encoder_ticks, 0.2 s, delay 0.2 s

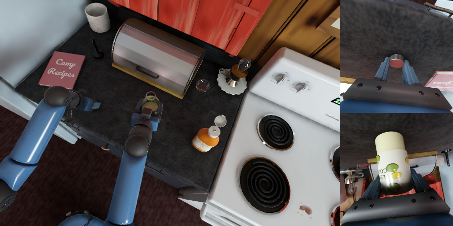R joints -16 39 62 -1 -36 1, 827 1 97, 87 25 -42, -27 96 0, 73. L joints 3 39 68 0 -82 0, 744 250 18, 42 2 -91, -5 100 0, 37. Torso joints 670. Camera 531 -156 756, 41 10 -90, 44 -89 10
1863,2492,2756,2040,1638,2059,73,2082,2491,2820,2050,1117,2045,37,670

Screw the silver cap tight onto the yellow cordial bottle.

1859,2488,2771,2034,1627,2066,64,2079,2495,2842,2046,1090,2053,27,670
